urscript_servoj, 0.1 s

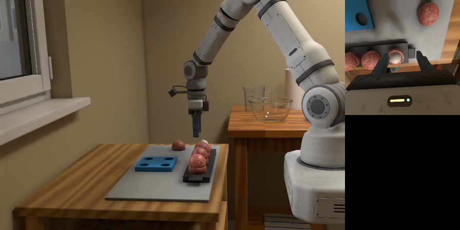R joints 38 30 108 0 41 -39, 460 -316 99, 1 0 -100, 2 -100 0, 68. Torso joints 556. Base. Camera 266 1190 440, 18 -97 -18, -98 -18 -4
servoj([0.6700, 0.5287, 1.8842, 0.0018, 0.7238, -0.6888])
rq_move(98)
set_torso([0.556])
set_base([0.000, 0.000, 0.0000])

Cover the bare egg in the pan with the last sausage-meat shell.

servoj([0.6768, 0.6273, 1.7041, 0.0015, 0.8048, -0.6950])
